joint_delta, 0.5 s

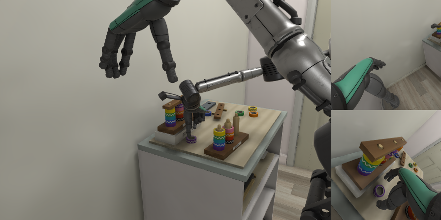R joints 78 2 -86 54 44 -103 123, 583 -56 63, 0 1 -100, 31 -95 0, 68, tips 15 5 125, 24 88 126, 7 89 126, -10 41 66, -22 39 59. L joints 13 87 34 108 89 -95 16, 405 436 422, 0 0 -100, -100 0 0, 96, tips 15 12 123, 21 -106 124, 4 -106 125, -13 -107 122, -28 -104 102. Torso joints 276. Base. Camera 105 811 532, 53 -77 -36, -83 -55 -5

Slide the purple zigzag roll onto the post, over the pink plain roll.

R479480492459487527496489t500506500i500494500m500493500r500500500l500500499 B500500500
